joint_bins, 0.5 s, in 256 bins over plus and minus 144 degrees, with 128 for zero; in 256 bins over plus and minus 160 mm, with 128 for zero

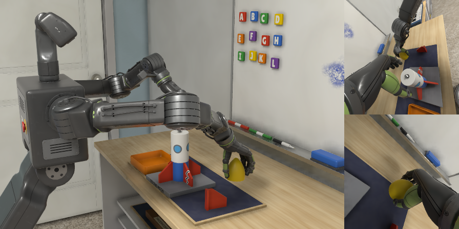R joints 103 46 -121 94 -113 42 -124, 585 -237 91, -1 1 -100, 99 12 -1, 58, tips 16 13 125, 21 86 125, 4 85 125, -13 78 121, -28 81 109. L joints 84 17 -63 103 73 -82 26, 447 -61 257, 0 0 -100, -57 82 0, 87, tips 15 4 124, 21 -98 126, 4 -98 125, -13 -98 121, -28 -98 106. Torso joints 426. Base. Camera -184 -1321 643, 42 87 -25, 90 -44 -1

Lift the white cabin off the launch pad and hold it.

123 127 128 126 122 125 132 114 127 128 128 128 128 128 128 128 128 128 128 128 128 128 128 128 127 127 126 127 128 128 231 128 128 128 128 128 128 128 128 128 128 128 128 128 128 128 128 128 128 128
